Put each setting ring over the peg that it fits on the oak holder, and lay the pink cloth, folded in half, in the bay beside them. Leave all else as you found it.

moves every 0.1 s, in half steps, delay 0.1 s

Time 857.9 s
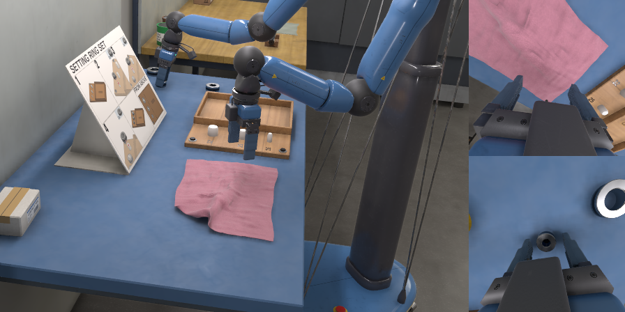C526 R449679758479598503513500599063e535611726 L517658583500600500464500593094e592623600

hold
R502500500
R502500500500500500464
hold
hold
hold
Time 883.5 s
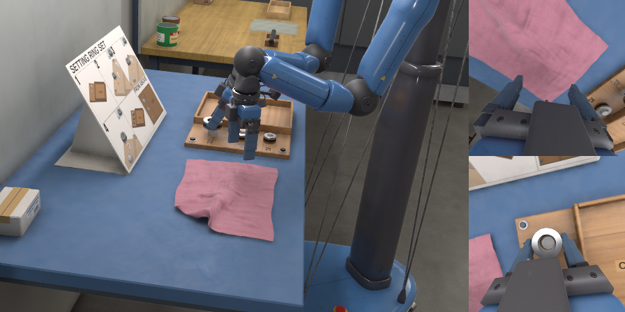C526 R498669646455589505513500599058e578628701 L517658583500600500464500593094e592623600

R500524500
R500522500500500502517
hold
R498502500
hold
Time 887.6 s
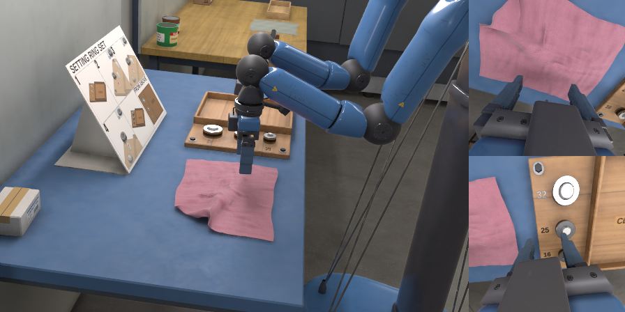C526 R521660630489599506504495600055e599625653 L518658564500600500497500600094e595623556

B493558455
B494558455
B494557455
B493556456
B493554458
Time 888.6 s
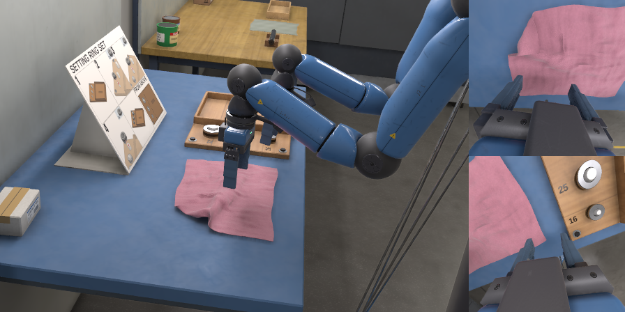C526 R537660607491599509536494593055e618625603 L513658545500600500530500595094e583623513

B495538470
B495535473
B496531476
B496526480
B497521483
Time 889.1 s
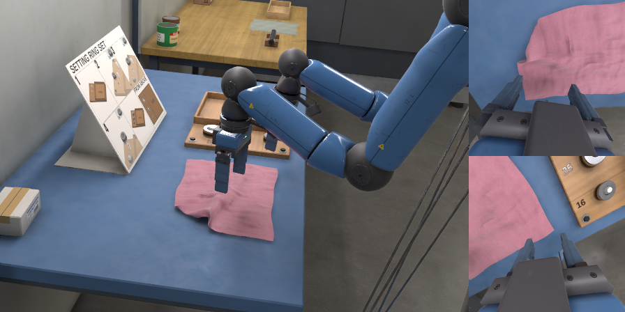C526 R541660599492599510545494589055e621625585 L510658540500600500539500592094e575623500

B497517487
B498512490
B499507494
hold
hold
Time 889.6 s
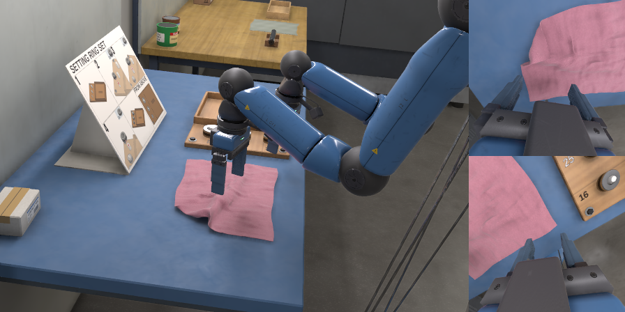C526 R542660595493599511549494587055e622625578 L509658538500600500544500590094e572623495

R500502498 L499500504500500500493
R497506483498494498500 L487506514500494500500
R491510462498486498495 L475514526500488500481
R485516440497480495500 L460522537500484500500
R484524427495476493492 L449526549500480500487
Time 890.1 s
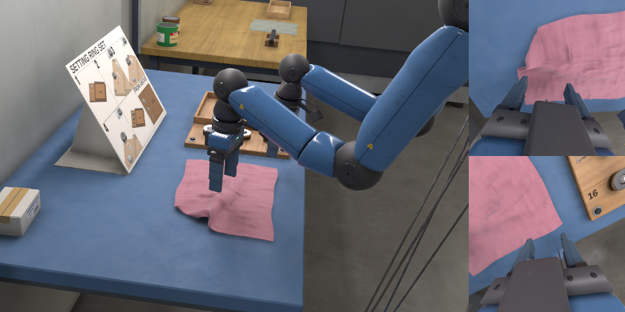C526 R541661591493599509545495589055e621625577 L506660541500600500539500592075e569621497

R481526421493474493500 L444528556500478500500
R482526419493474495500 L444528558500476500487
R482526419493472495500 L444528558502476502500
R483528421493474495496 L446530557502478502494
R488536436495480497500 L456538544500482500500
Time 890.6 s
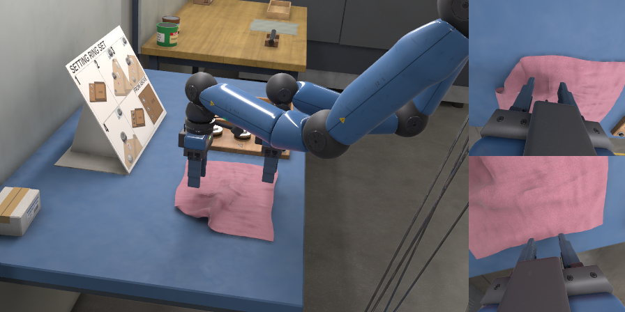C526 R536669569498600503521497598047e615623572 L491668556500600500519500598049e555611509

R490544457496486499500 L469546531500488500500
R494542478496492499500 L485544515502494502500
R499534494 L497536504
R502520500 L502520500
hold
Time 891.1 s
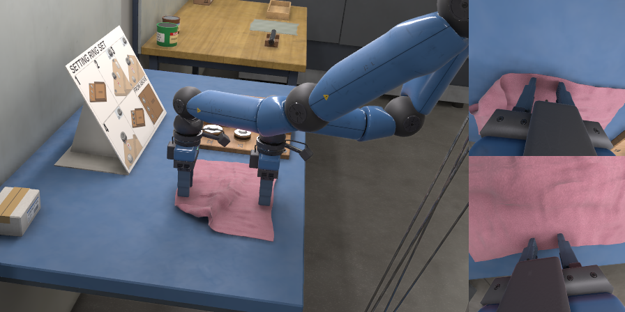C526 R533679559500600500509500600043e612622570 L484679564500600500509500600043e545601517

hold
hold
hold
hold
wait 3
R500502500 L500502500
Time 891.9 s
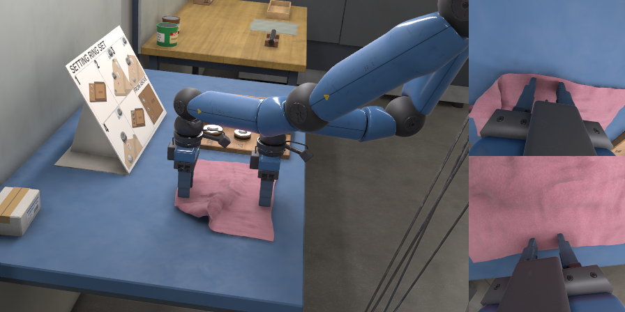C526 R534680559500600500509500600043e613622570 L484680564500600500509500600043e545601517

R500504500 L500504500
R500506500 L500506500
R500506500500500500471 L500506500500500500471
hold
hold
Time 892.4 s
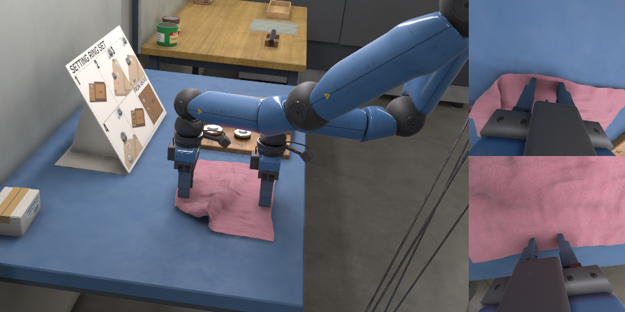C526 R534680559500600500509500600043e613622570 L484680564499600500509500600043e545600517

L500508500
hold
L500506498
R502508500500500500497
hold
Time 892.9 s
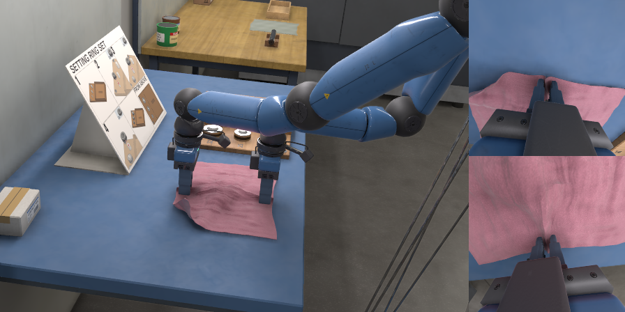C526 R534680559500600500509500600015e613622570 L484680564499600500509500600014e545600517

R502506500
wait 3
L500504498
R502504500500500498496 L500504498500500500495
hold
R500504500500500500500
L500504498498500498497
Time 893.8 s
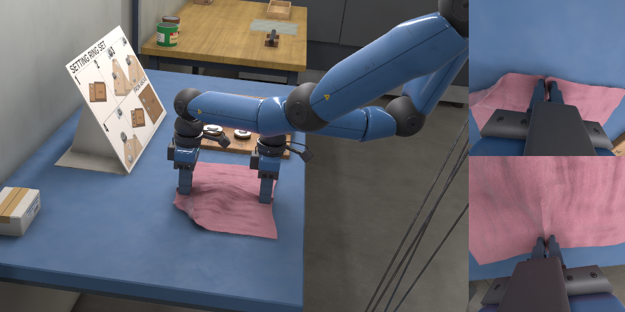C526 R534680559500600500509500600012e613622570 L484680564499600500509500600010e545601517

R502504500500500500497
L500504500500500500497
R502504500500500500497
hold
hold
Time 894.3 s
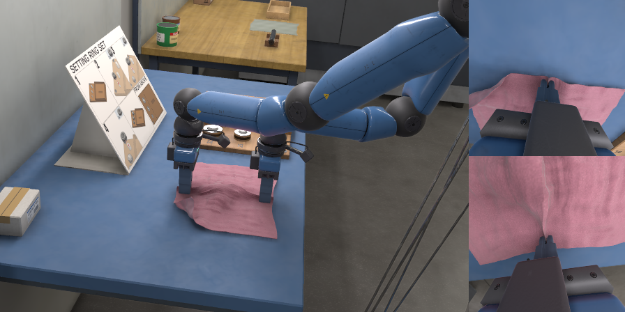C526 R534680559500600500509500600003e613622570 L484680564500600500509500600002e545600517

R502504500500500498504
L502504500500500500504
hold
hold
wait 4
R502486502498496508500 L501484496500496498500
